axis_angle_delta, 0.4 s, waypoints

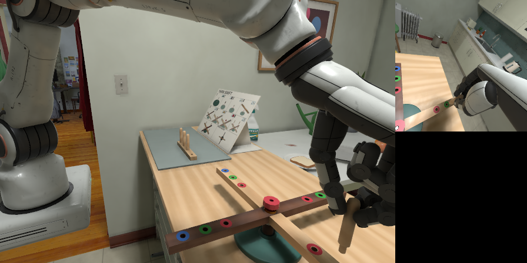R 544 -540 194, 2 -2 -100, 60 -80 3, 3, tips 22 52 176, 34 76 178, 9 77 178, -14 60 80, -31 60 72. Base. Camera 247 -666 367, 42 86 -28, 90 -43 1

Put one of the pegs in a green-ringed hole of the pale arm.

position: 0.1 -0.6 -1.3; rotation: -0.72 -0.57 -0.39 1.0; gripper: 0.0; thumb: 0.1 1.1 -0.4; index: -0.2 -0.7 -0.3; middle: 0.0 -0.6 -0.3; ring: 0.0 0.0 0.0; little: 0.0 0.0 0.0
base: 0.0 0.0 0.0
